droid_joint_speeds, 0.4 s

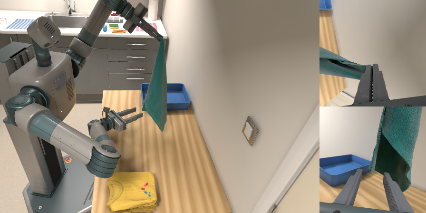R joints 88 24 -124 142 -30 -71 -72, 489 86 966, 63 77 -9, 78 -63 0, 49. L joints 154 32 -104 111 -88 84 1, 571 150 1386, 82 9 -56, 53 24 81, 3. Torso joints 632. Base. Camera 704 -914 1798, -7 79 -61, 98 16 8

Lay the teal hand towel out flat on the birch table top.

[0.01, -0.03, 0.02, -0.04, 0.03, 0.02, 0.01, 0.62, 0.00, 0.00, 0.00, 0.00, 0.00, 0.00, 0.00, 0.99, 0.000, 0.000, 0.000, 0.000]
